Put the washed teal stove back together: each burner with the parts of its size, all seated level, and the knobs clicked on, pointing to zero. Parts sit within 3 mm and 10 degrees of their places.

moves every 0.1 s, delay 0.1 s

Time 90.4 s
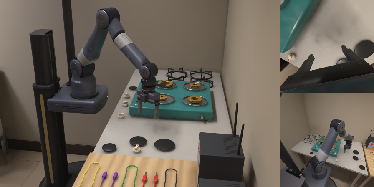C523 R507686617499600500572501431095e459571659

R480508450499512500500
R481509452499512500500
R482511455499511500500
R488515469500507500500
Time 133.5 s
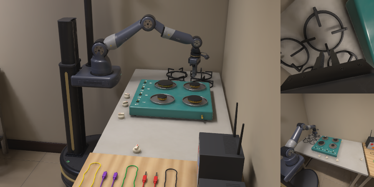C523 R591690779499600500460499408022e512600786

R498513498
R499513499
R499510500
R499505500
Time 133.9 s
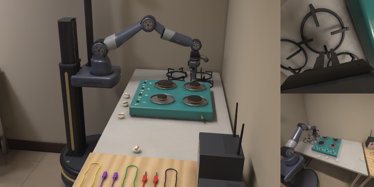C523 R590696778500600500459500409022e513601785

hold
R499500500
R499500500500500500477
hold
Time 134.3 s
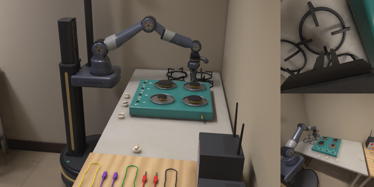C523 R590697778500600500459500409022e514602785

hold
hold
hold
hold
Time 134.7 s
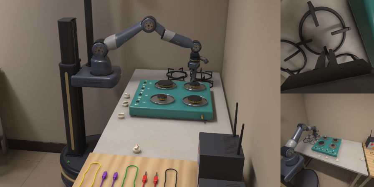C523 R590697779500600500459500409010e514602785

hold
hold
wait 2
R499490499
R499480499
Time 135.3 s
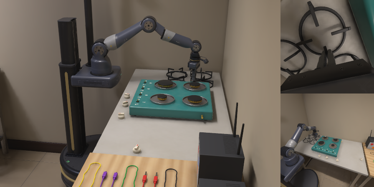C523 R590697779500600500459500409007e514602785

R500465499
R499454498
R496453488499503499500
R493460476499507499500
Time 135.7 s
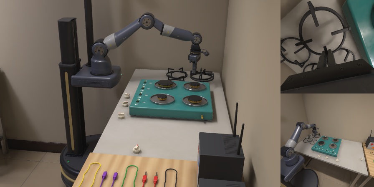C523 R590682778500600500459500409007e511597785

R492470465500510500500
R490478457500512500500
R489485453500513499500
R488490453500513499500
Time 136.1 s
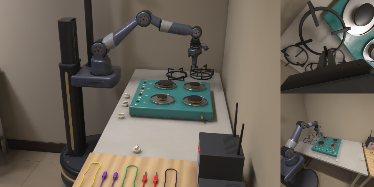C523 R587670761499600500445500417007e506592779

R488494452500514500500
R489496450499514500500
R489497452499513499500
R489498455499513499500
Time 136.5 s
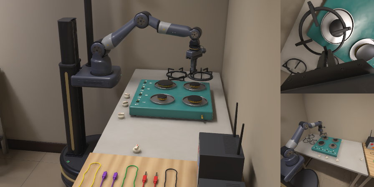C523 R582668740499600501429500430007e504592769

R491498464499510500500
R494498476500507500500
R497498490
R499498497499501499500
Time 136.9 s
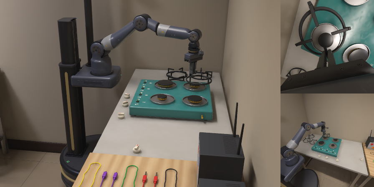C523 R579668727499600501420500441007e503595761

hold
hold
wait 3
R499499501
hold
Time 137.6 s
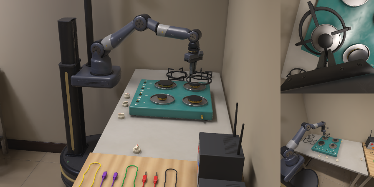C523 R579668727500600500420500441007e503595761

hold
hold
R494499507
R490501513
R490503513
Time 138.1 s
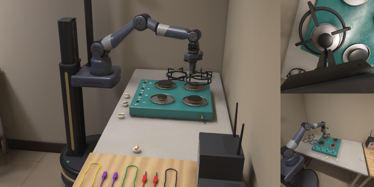C523 R578669728500600501419500441007e502593762

R492505510
R494507507
R496507504
R498509502
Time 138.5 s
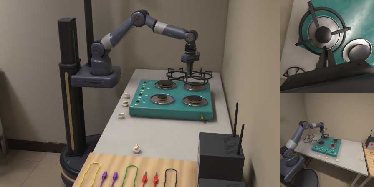C523 R575671733500600500420500441007e500589764

R499511501
R499513500
R499512500
R499512500
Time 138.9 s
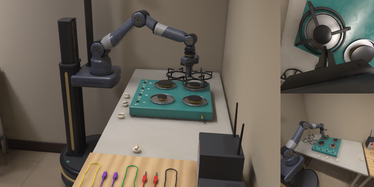C523 R574677733500600500420500441007e500590764

R499511500
R499507500
hold
hold
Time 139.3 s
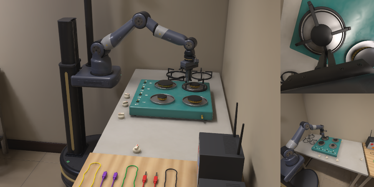C523 R574682733500600500420500441007e501591764

R500499500500500500511
hold
R499499500
hold
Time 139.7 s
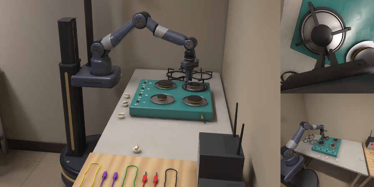C523 R574682733500600500419500441018e502592764

hold
hold
R499488501500499500500
R500478506500498500500
R505477522500494500500
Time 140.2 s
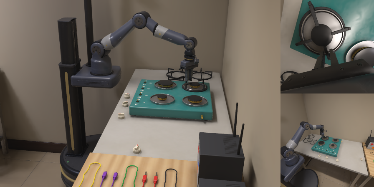C523 R574680733500600500420500440018e501591764

R509483540500490500504
R512494551500487500500
R512504553500486500500
R513510553500486500500
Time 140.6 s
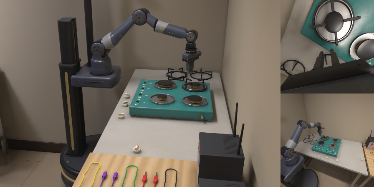C523 R578673748500600500429500430022e501587772

R513511553500486500500
R512512552500486500500
R513511553500486499500
R513512554501486499500
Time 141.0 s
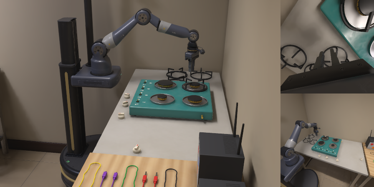C523 R584678771499600500445499417022e506590783

R513512553501486500500
R513512553500486500500
R512511553500486500500
R512512553501486500500
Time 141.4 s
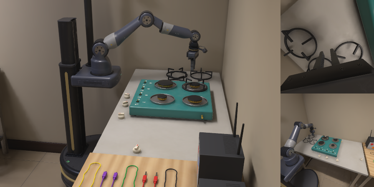C523 R590684794500600500464499407022e510596794

R512512549501487500500
R509511539500490499500
R505508527500493499500
R502504513
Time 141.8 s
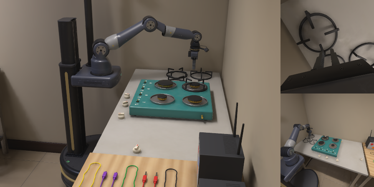C523 R595689815500600500482500402022e515606804

R500500503
hold
hold
hold
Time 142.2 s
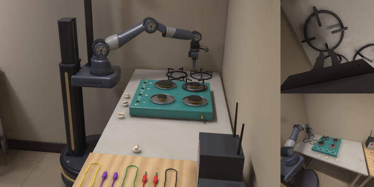C523 R596691819500600500485500401022e516608806

hold
R499499498
hold
R499499498
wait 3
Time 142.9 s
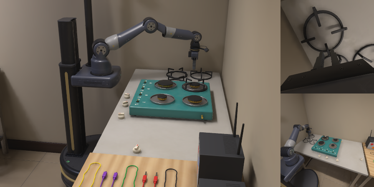C523 R596691819500600500485500401022e516608806

R499503499
R499508498
R499513498
R499513499
R499510499
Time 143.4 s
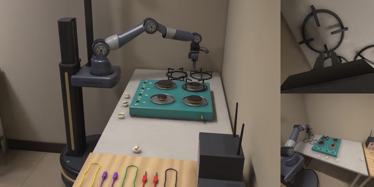C523 R596694818500600500485500401022e516609806

R499504499
R499501499
hold
R499499499500500500477
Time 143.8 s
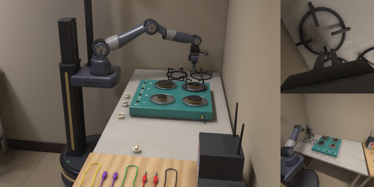C523 R596697818500600500485500401022e517610806

hold
hold
R499499500
hold
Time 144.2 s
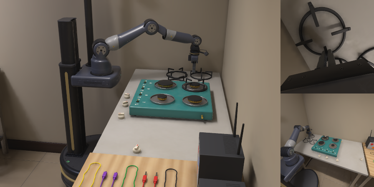C523 R596697818500600500485500401007e517610806

hold
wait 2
R498488498500501500500
R498477493500502500500
R496468479500506499500
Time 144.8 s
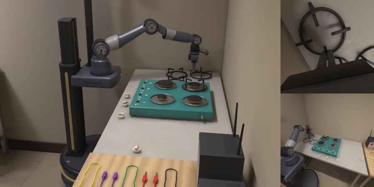C523 R596694818499600500484500401007e517610806

R492466464500511499500
R490467453500514499500
R490472450500515500500
R489474449500516500500
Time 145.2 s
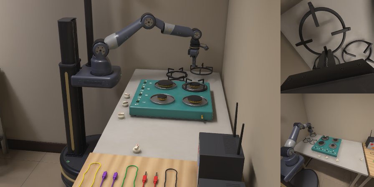C523 R593681802499600500467500405007e512599799

R489474450500516499500
R489473449500516499500
R489475450500515500500
R489478448499516500500
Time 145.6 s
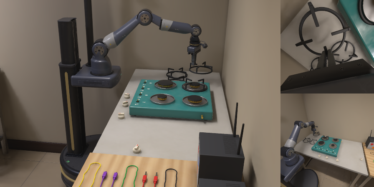C523 R588671780499600501445500416007e507591788

R489483448499516499500
R489490446499516499500
R489496448500516499500
R491500458500513500500
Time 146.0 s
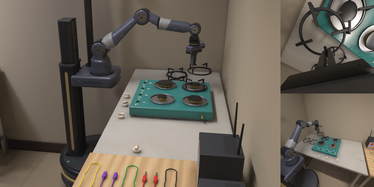C523 R584665757500600500427500432007e504588777

R493502470499509500500
R496501486499504500500
hold
hold
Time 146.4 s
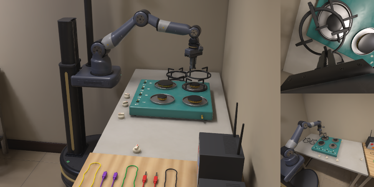C523 R582666746499600501419500441007e503590771

R500499500499500499500
hold
R499498500
B500499500
B500494500
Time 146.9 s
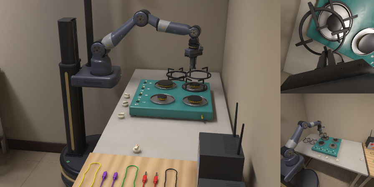C523 R582666746500600500419500441007e503590771

B500484500
B500472501
B500461501
B500452501
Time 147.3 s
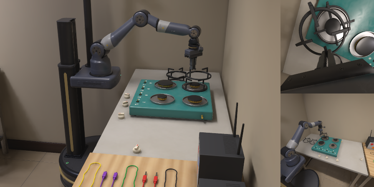C523 R581666741500600500419500441007e502590765

B500444501
B500439502
B500436502
B500435501
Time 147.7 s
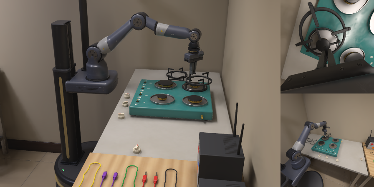C523 R577666717500600500420500441007e498590742

B501437501
B501439501
B500444501
B500452501
